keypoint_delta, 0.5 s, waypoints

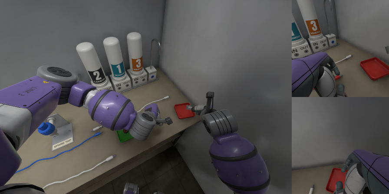R 227 459 298, -43 66 62, 90 34 26, 15, tips 17 26 106, 17 68 108, 6 43 74, -10 40 66. L 73 506 265, 45 89 7, 16 0 -99, 15, tips 17 -26 106, 17 -68 108, 6 -44 74, -10 -40 66. Base. Head 14 52. Camera 590, 0 79 61, 100 0 0

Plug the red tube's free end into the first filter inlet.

R500500500496500499505503501t500500500i500500500m500500500r500500500 L482548526501501497499501506t500500500i500500500m500500501r500500500 B500500500 E499499
